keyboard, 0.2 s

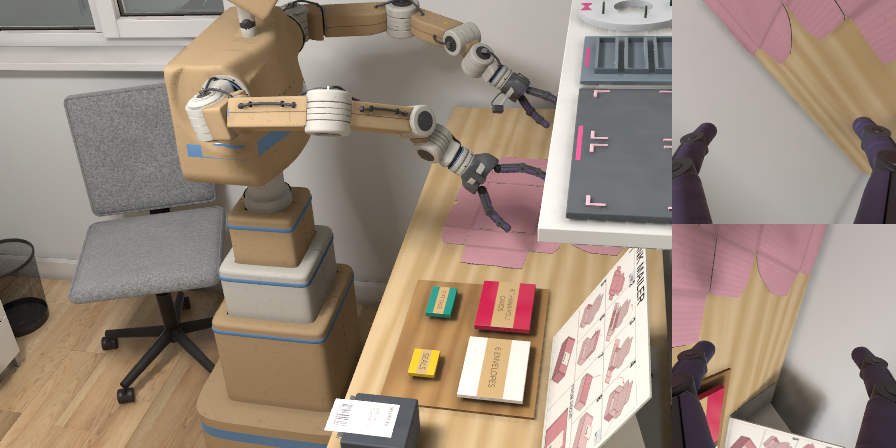R 301 1000 1637, 79 57 -22, 60 -80 6, 125, tips 0 -71 146, 0 71 147. L 444 989 2020, 75 57 -33, -18 67 72, 124, tips 0 71 146, 0 -70 147. Base. Camera 1140, -6 53 85, 99 11 0

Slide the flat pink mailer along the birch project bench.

R> d23 f22 s20 i5 e4 l5 L> d23 f24 s9 k17 q10 j4
